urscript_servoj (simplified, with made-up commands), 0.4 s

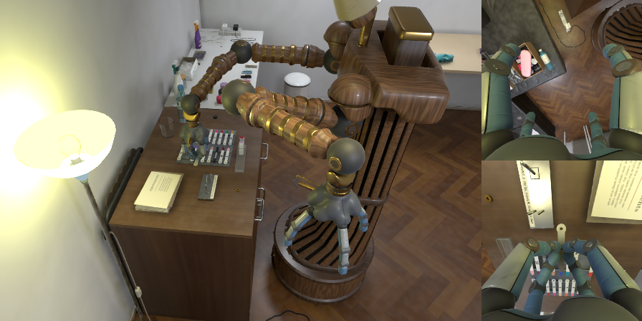R joints 6 92 -100 79 95 -81 115, 691 134 959, -2 1 -100, 73 -68 -2, 12, tips 0 -16 177, 15 1 177, 1 15 177, -16 -2 177. L joints 23 113 74 112 -117 -95 -29, 163 734 1255, -1 0 -100, 34 -94 0, 195, tips 0 110 179, 110 0 179, 0 -110 179, -110 0 179. Torso joints 320. Base. Camera 311 1361 2062, 10 -74 -67, -99 -14 0
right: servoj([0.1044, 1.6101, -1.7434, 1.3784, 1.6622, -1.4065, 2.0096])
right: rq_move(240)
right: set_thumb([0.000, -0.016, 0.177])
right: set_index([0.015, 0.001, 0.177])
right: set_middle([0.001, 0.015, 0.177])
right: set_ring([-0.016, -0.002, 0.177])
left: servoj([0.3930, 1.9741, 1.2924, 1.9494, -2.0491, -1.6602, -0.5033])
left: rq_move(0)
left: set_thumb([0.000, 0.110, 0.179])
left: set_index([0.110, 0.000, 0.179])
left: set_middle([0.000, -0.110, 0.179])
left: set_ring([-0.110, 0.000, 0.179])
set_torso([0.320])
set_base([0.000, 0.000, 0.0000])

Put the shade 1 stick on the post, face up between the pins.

right: servoj([-0.0054, 1.6043, -1.7368, 1.3909, 1.6606, -1.4016, 2.1212])
right: rq_move(255)
right: set_thumb([0.000, -0.014, 0.176])
right: set_index([0.010, 0.000, 0.175])
right: set_middle([0.000, 0.011, 0.175])
right: set_ring([-0.011, 0.000, 0.175])
left: servoj([0.3918, 1.9755, 1.2899, 1.9487, -2.0513, -1.6620, -0.5026])
set_torso([0.319])
set_base([0.000, 0.000, 0.0004])
